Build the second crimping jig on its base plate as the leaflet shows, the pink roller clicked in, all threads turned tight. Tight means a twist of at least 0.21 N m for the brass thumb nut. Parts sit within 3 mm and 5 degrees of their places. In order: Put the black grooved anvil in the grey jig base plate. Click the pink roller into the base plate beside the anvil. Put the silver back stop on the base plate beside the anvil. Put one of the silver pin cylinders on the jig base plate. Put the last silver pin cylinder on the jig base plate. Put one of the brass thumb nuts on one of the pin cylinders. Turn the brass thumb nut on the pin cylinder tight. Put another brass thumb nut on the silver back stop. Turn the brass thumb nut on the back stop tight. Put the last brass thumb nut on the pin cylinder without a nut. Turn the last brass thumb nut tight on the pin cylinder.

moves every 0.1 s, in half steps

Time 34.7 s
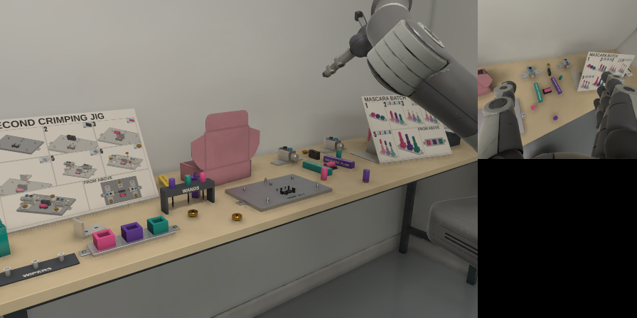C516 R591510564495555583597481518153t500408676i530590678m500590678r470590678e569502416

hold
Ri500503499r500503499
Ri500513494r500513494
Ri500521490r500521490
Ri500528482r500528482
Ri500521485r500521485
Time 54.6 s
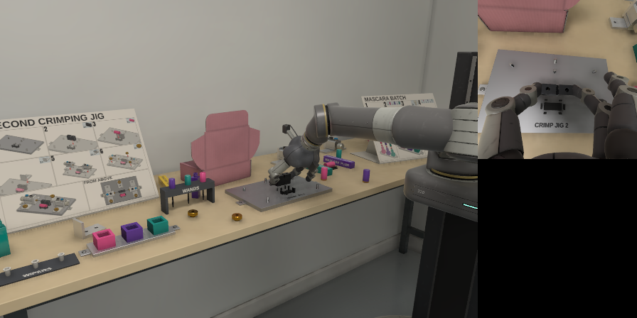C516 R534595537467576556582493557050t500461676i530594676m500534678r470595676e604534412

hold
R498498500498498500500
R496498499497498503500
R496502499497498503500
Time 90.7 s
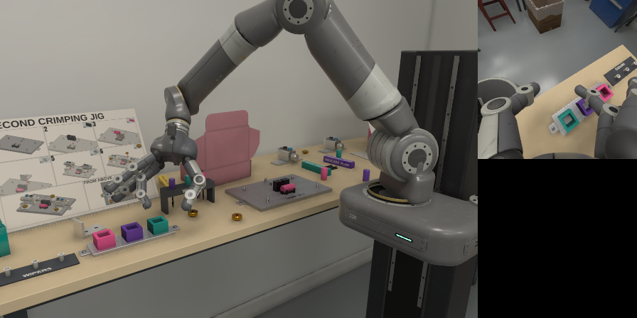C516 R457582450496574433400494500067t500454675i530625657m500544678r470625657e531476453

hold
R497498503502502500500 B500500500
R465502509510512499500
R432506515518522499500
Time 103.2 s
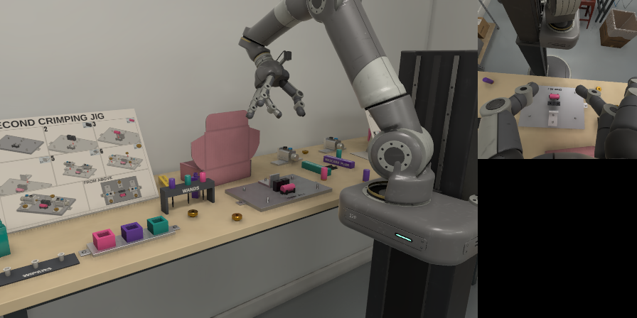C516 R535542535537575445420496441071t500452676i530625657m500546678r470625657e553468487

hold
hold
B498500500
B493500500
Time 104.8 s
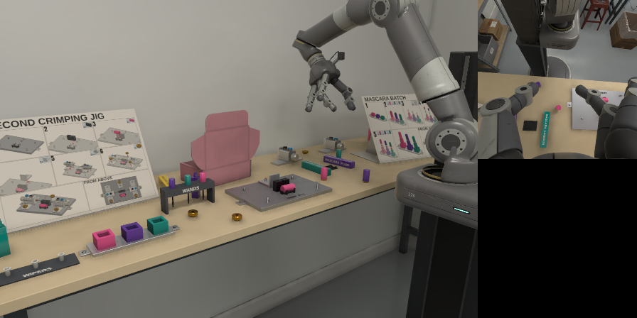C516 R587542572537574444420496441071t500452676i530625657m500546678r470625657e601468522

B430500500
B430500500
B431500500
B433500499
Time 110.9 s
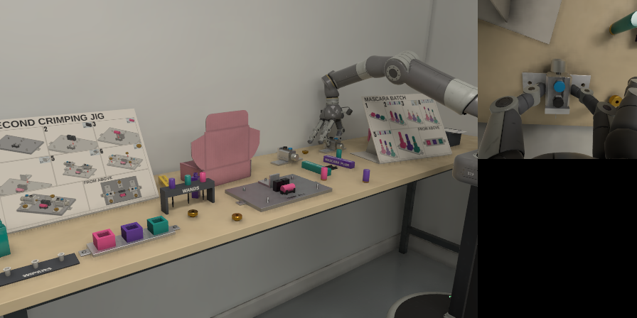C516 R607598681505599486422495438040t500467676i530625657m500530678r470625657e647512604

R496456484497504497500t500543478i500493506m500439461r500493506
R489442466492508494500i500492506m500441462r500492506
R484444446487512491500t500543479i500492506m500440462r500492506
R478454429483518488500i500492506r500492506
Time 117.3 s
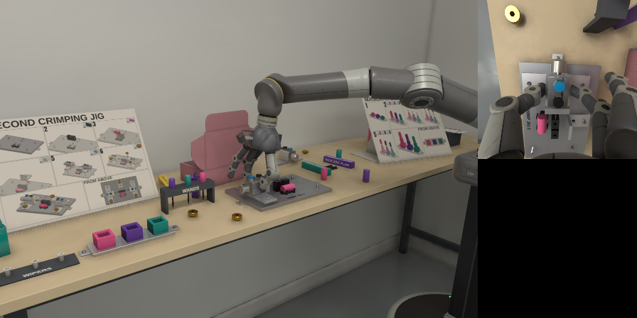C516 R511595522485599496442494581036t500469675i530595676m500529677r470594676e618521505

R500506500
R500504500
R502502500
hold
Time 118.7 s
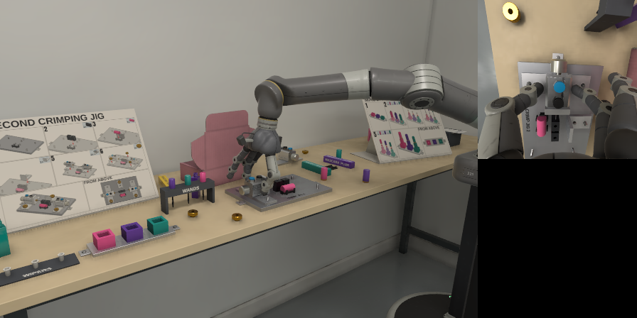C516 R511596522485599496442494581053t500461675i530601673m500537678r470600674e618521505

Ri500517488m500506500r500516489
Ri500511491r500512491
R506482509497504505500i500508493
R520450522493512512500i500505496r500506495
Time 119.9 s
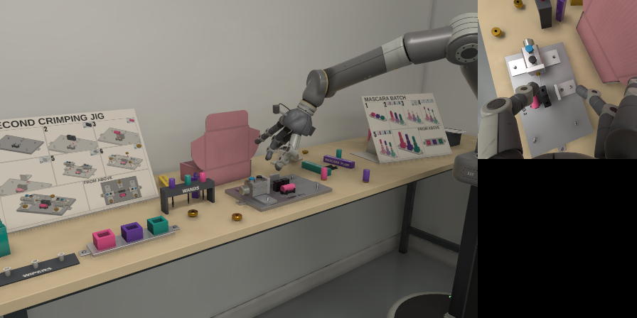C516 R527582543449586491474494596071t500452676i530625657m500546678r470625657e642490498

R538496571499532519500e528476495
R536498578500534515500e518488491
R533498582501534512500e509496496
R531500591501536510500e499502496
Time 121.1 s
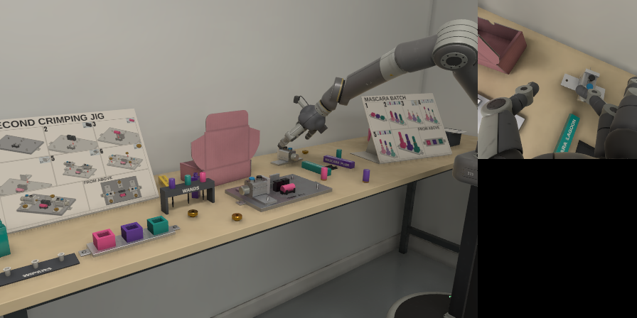C516 R545580604442571540552495585071t500452676i530625657m500546678r470625657e635496501

R509490595500536500500
R509496586500534500500
R508508572500528500500
R504524550500520500500
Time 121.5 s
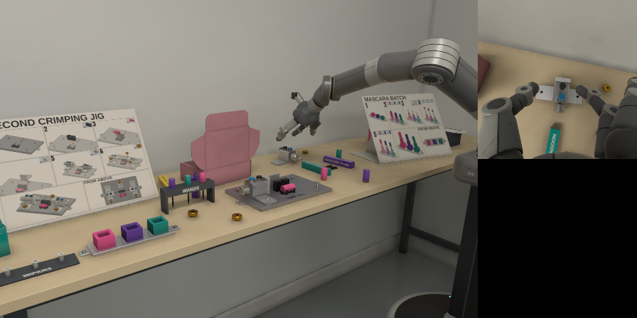C516 R548579627456572554574495567071t500452676i530625657m500546678r470625657e625506506

R503524530502512500500
R501512510
R500502502500500500500
hold
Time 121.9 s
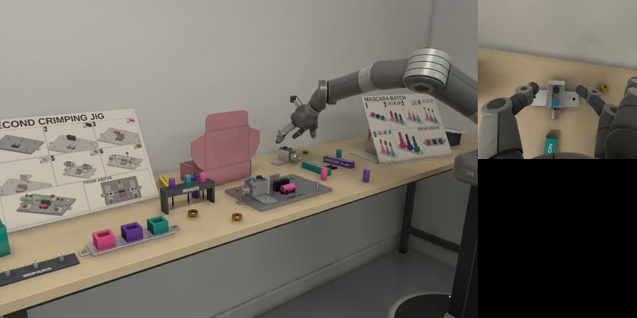C516 R548583631459572556577495563071t500452676i530625657m500546678r470625657e622511507

hold
hold
hold
hold
R501524498t500504500m500496500e495512497
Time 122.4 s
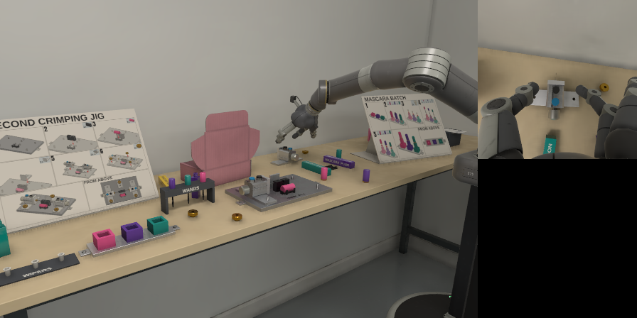C516 R548583631459572556577495564071t500452676i530625657m500546678r470625657e622511507

R503550495500498500500t500505500m500495500e491518498
R503562497
R504558499t500505500m500495500
R501544498t500505500m500495500
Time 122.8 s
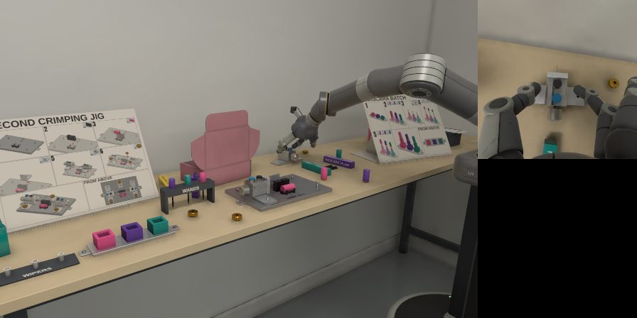C516 R549595630458572556577495564062t500457676i530625657m500542678r470625657e620515508

R500528498t500505500m500495500
R500516500t500505500m500495500
Rt500506500m500495500
R500502500t500506500m500495500
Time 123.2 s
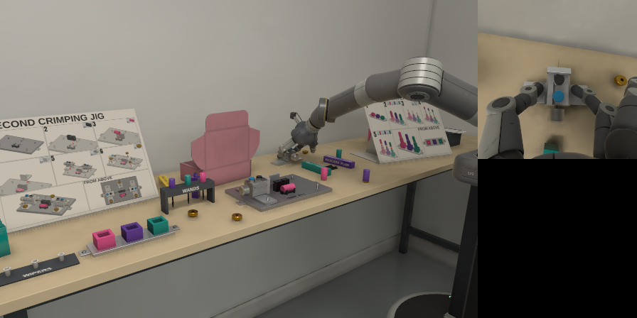C516 R549599630458572556577495564051t500462676i530625657m500536678r470625657e619516508

R502502500t500506500m500495500
Rt500506500m500495500
Rt500506500m500495500
R500500500t500500499m500499500
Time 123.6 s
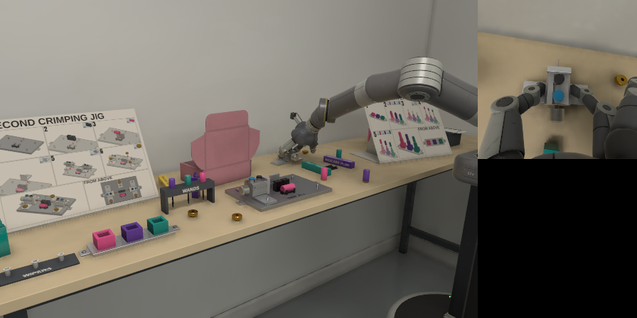C516 R549599630458572556576495564041t500467677i530625657m500532678r470625657e619516508

Rt500517495i500498502m500476492r500498502
Rt500532486i500494505m500453477r500494505
Rt500544478i500493506m500439462r500493506
R501486496500498500500i500492506r500492506
R500462492500492500500t500543478i500492506m500440462r500492506
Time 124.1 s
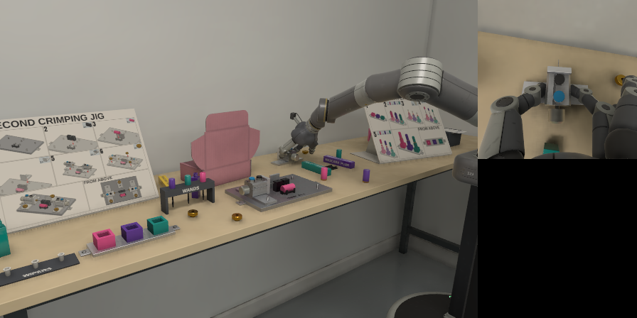C516 R549599630458572556576494564037t500470675i530619662m500529677r470619662e619516508

R501446481500484500500t500542479i500492506r500492506
R504444466498474499500i500492505r500492505
R503452454498466499500i500492505r500492505
R504464450498464499500i500492505r500492505e537440507
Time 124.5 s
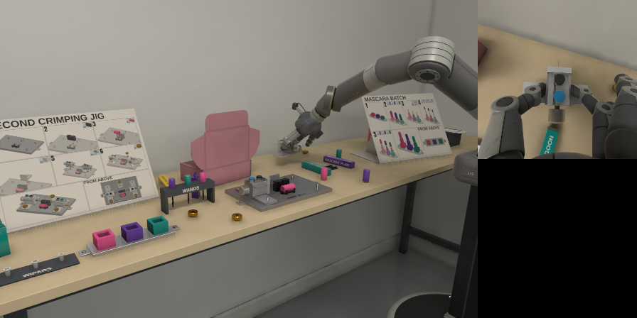C516 R549588623449573546563495578036t500470675i530608669m500530677r470608669e627502509

R503474446498464499500i500492505r500492505e534450506
R502478442500464498500i500492505r500492505e535450510
R507480438499464496500
R510482432497464497500
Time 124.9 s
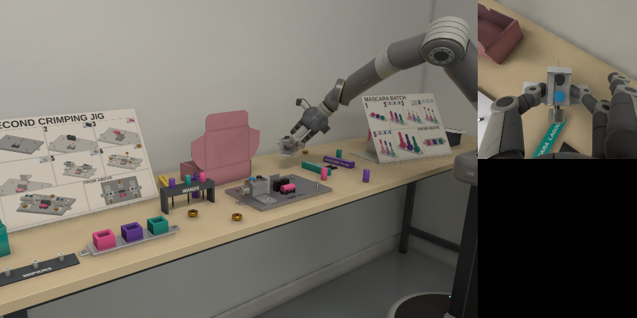C516 R550583610440574530539494592036t500470675i530600675m500530677r470600675e635491510

R509484428498464499500
R508486426500462500500
R510492423500462500500
R508496426498464500500
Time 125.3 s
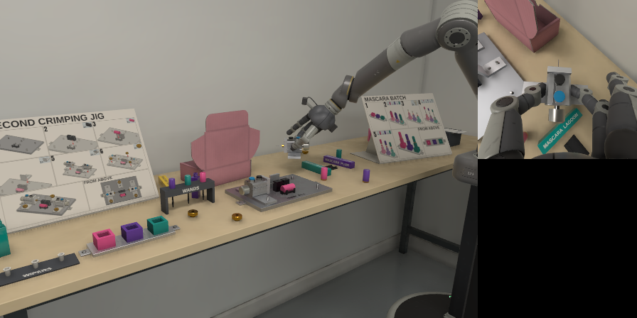C516 R551581595435574514515494599036t500470675i530598675m500530677r470599675e644481512

R507498428498464500500
R505500431499464502500
R506502433499462502500
R504502435499462502500
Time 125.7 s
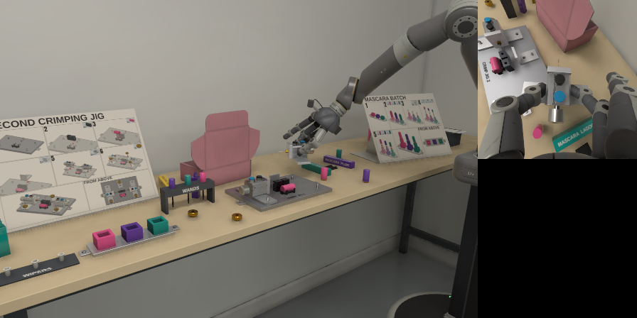C516 R552581578432573496487494599036t500470675i530598675m500530677r470598675e649476516

R505502439499464502500
R505502439499464502500
R505506439498464500500
R505512439498464500500e488508511
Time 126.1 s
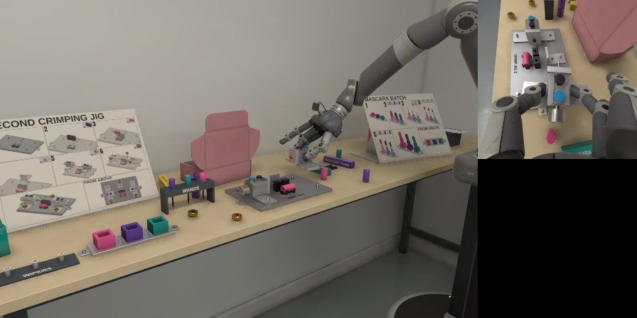C516 R553583562436572474457494590036t500470675i530598675m500530677r470598675e650474519

R506522449498468500500
R506536466498478499500
R504534483498488500500
R502516493500496500500
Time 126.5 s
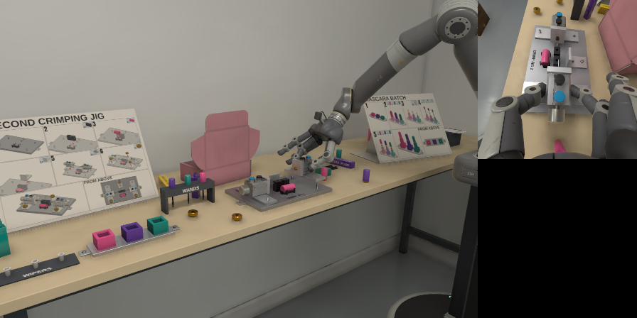C516 R554589553441572462441494581036t500470675i530598675m500530677r470598675e645478521

hold
hold
hold
hold
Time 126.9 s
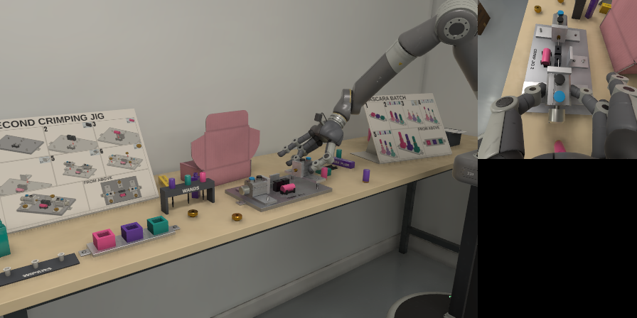C516 R554590553442572463441494581036t500470675i530598675m500530677r470598675e645478521

hold
R500500500
R500502500
R501504498
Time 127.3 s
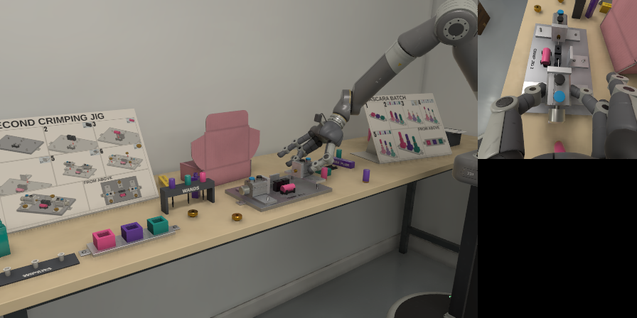C516 R554590553442572463441494581036t500470675i530598675m500530677r470598675e644478521

R502506500
R502508500
R500508500
R502508500
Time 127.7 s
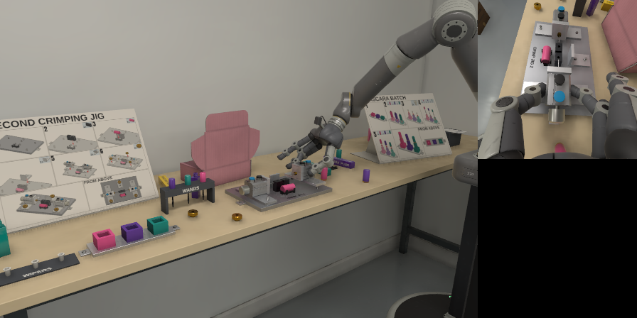C516 R554593553442572463441494581036t500470675i530598675m500530677r470598675e643479521

R502508501
R500508502
R500508500
R500508500
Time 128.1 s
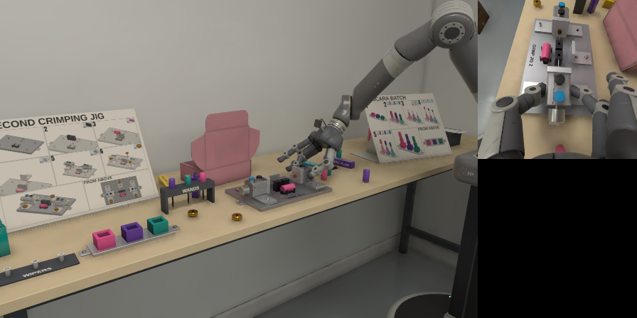C516 R554595553442572463442494581036t500470675i530598675m500530677r470598675e642481521

R500508500
R500506500
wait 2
R500500500500500500500
hold
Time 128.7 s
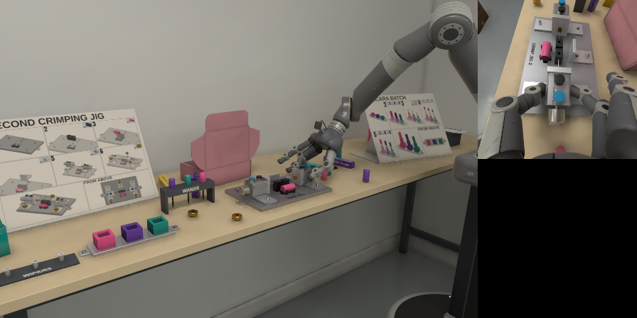C516 R554596553441572463442494581036t500470675i530598675m500530677r470598675e641481521

hold
Rt500522492m500465486
Rt500499500m500499500
Rt500498500m500501500
Rt500498500m500502500
Rt500497500m500503500
Rt500492500i500507496m500507500r500507496
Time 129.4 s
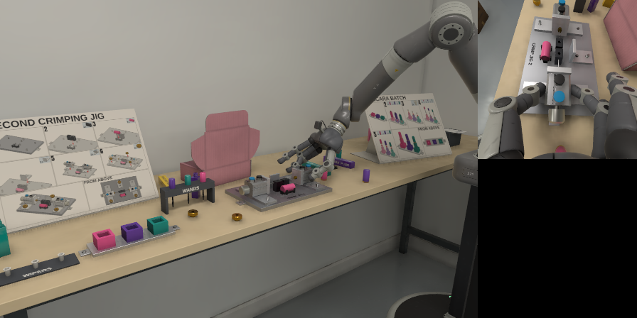C516 R554596553441572463442494581044t500466675i530598675m500533678r470598675e641481521

Rt500488500i500514491m500511500r500514491
Rt500491500i500519487m500508500r500519487
Ri500518487m500504500r500518487
Ri500514490r500513490
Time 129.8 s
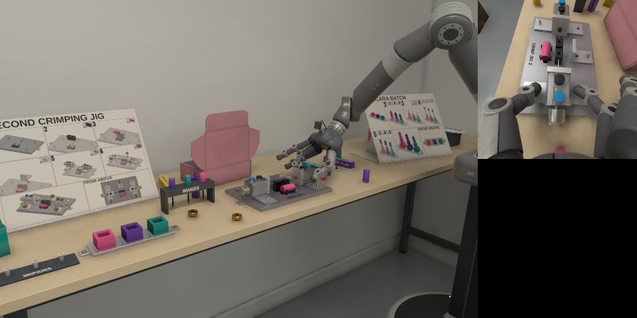C516 R554596553441572463442494581062t500457675i530618663m500542678r470618663e641481521

R500502500t500499501r500508493
Ri500505496r500505496
R500500500
hold
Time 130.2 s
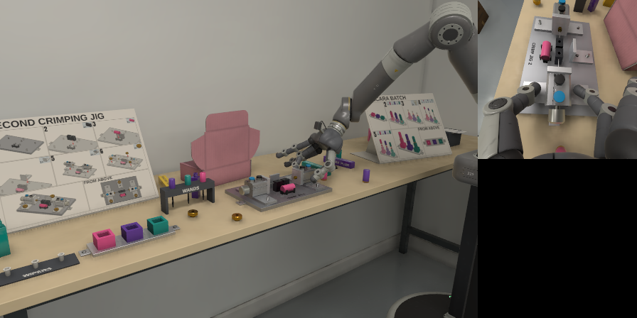C516 R554597553441572463442494581062t500456676i530625657m500542678r470625657e641481521

R506476507500504500500t500503500m500496500
R515436517500508500500t500514497i500497503m500479496r500497503
R530422536500516498500t500504499i500499500m500494499r500499500
R546440561500528498500t500517496i500497502m500478494r500497502e560456501
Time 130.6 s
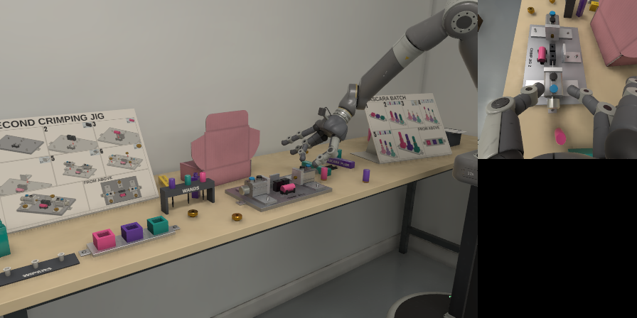C516 R558586558439572467448494585042t500464675i530623659m500529676r470623659e650474521

R548462577501534496500t500496501i500502498m500509502r500502498
R546478583500536494500
R537482590500536492500
R528482594501536489500
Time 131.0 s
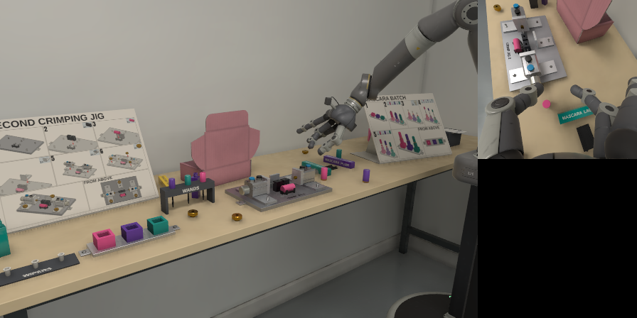C516 R568579579436575486475497597052t500461675i530625657m500537678r470625656e658469522

R519484598503536487500
R511486600502534485500e467524490
R505488602500534484500e449534492
R504494604500534484500e438542501
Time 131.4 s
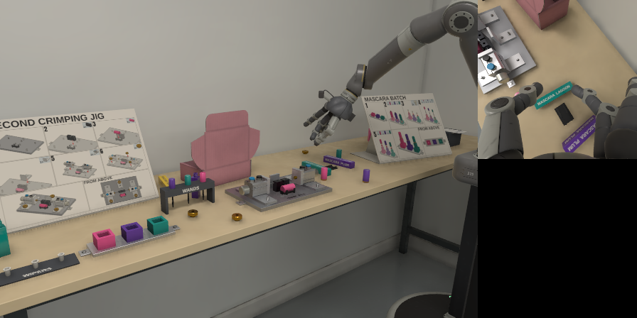C516 R571576602443582502502498600054t500460676i530625657m500538678r470625656e651473521

R502498605499532482500
R499504603498532482500
R499508603497532480500
R499512601495530479500
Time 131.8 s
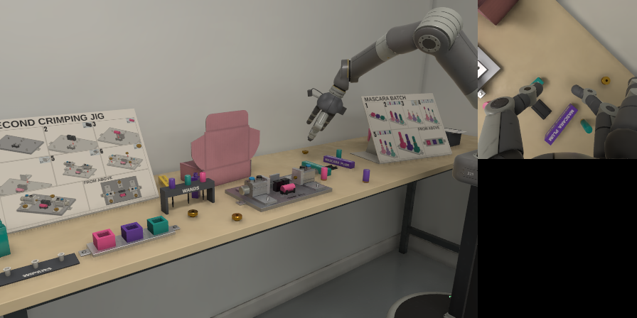C516 R572577625459590512525499597055t500460676i530625657m500538678r470625656e636485527

R499514601492528477500
R498520599492526477500
R497524596490524476500e448578589
R498528589488520476500e458582603
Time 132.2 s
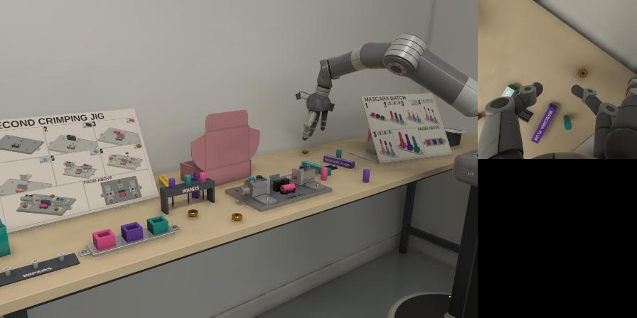C516 R572582647479597510544500590055t500460676i530625657m500538678r470625656e623501545

R498530583488518476500
R500530574488516478500
R499532562489512482500
R498536550490510486500
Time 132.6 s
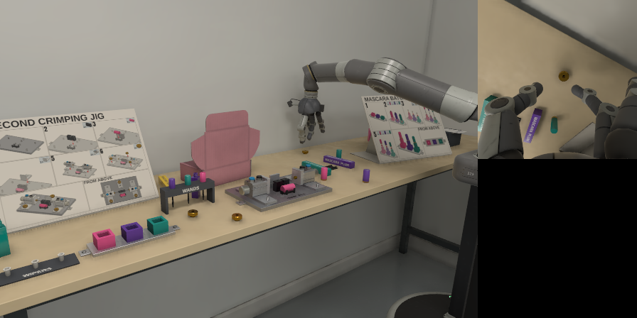C516 R572588661495600503553500585055t500460676i530625657m500538678r470625656e620518570

R497538538493508489500
R499522521
R499506504
hold
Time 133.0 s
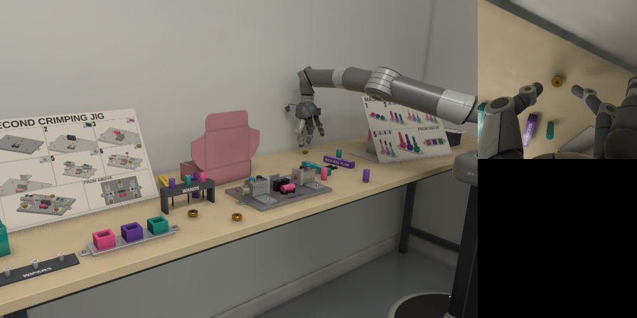C516 R572594666500600500556500583055t500460676i530625657m500538678r470625656e622525580

hold
hold
hold
hold
hold
